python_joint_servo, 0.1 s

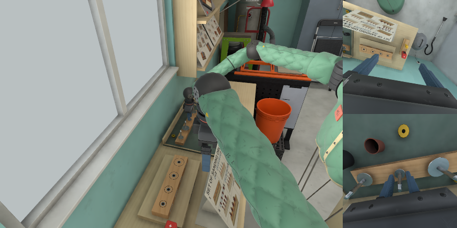R joints 88 51 -122 76 -82 56 -154, 847 -508 67, 0 0 -100, 5 100 0, 32. L joints 105 64 -82 121 106 -104 60, 620 316 584, 0 0 -100, 0 100 0, 110. Torso joints 859. Base. Camera 581 770 1058, 25 -77 -59, -96 -26 -6
right.servo_j([1.532, 0.882, -2.137, 1.323, -1.437, 0.980, -2.680])
right.gripper.move(0.032)
left.servo_j([1.827, 1.116, -1.433, 2.110, 1.857, -1.822, 1.039])
left.gripper.move(0.110)
torso.move(0.859)
base.move(0.000, 0.000, 0.000)

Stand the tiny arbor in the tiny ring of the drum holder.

right.servo_j([1.523, 0.879, -2.136, 1.318, -1.440, 0.972, -2.680])
